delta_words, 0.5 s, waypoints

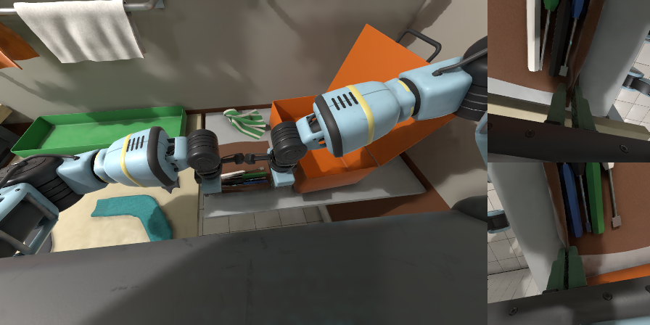R 101 489 238, 1 100 2, -15 -2 99, 3. L -90 498 219, 0 100 0, 13 0 -99, 10. Base. Head -6 57. Camera 1308, 0 84 54, 100 0 0

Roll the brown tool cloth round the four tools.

R left 3 up 4 away 22 tipaway 0 close 3 L left 2 up 11 away 23 tipaway 0 close 4 B500500500
